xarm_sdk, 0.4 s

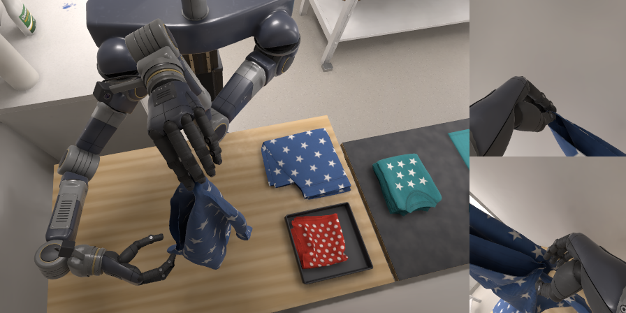R 548 -191 1150, -38 88 -28, 92 39 0, 41, tips 15 19 124, 21 75 125, 4 75 125, -13 76 122, -28 78 109. L 507 -73 1481, 81 23 -54, -57 8 -82, 0, tips 15 -42 124, 22 -51 126, 4 -47 125, -13 -47 122, -28 -49 110. Base. Camera 645 -47 1852, -39 10 -92, 22 97 1
right.set_servo_cartesian([548.1, -190.7, 1150.0, -179.4, -73.9, 112.6])
right.set_gripper_position(364)
right.move_thumb(15.1, 18.6, 124.1)
right.move_index(20.9, 74.8, 125.3)
right.move_middle(3.7, 74.7, 125.0)
right.move_ring(-12.7, 76.0, 121.9)
right.move_little(-27.6, 77.8, 109.1)
left.set_servo_cartesian([506.6, -73.1, 1480.6, -123.6, 11.3, -81.4])
left.set_gripper_position(0)
left.move_thumb(15.3, -41.6, 124.3)
left.move_index(21.7, -51.3, 126.0)
left.move_middle(4.0, -46.7, 125.0)
left.move_ring(-12.9, -47.3, 121.5)
left.move_little(-28.0, -49.1, 109.6)
base.move(0.0, 0.0, 0.0)

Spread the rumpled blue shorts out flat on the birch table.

right.set_servo_cartesian([538.2, -165.2, 1142.0, -179.8, -72.4, 117.3])
right.set_gripper_position(363)
right.move_thumb(15.3, 18.3, 124.1)
right.move_index(20.8, 75.0, 125.3)
right.move_middle(3.6, 74.7, 125.1)
right.move_ring(-12.7, 75.9, 121.9)
right.move_little(-27.6, 78.0, 109.1)
left.set_servo_cartesian([506.2, -73.1, 1481.3, -123.6, 11.3, -81.4])
left.set_gripper_position(5)
left.move_thumb(21.4, -81.4, 99.6)
left.move_index(18.2, -25.9, 112.9)
left.move_middle(4.9, -35.1, 118.4)
left.move_ring(-12.8, -48.0, 121.4)
left.move_little(-27.1, -49.9, 109.5)
base.move(-0.2, 0.1, 0.0)
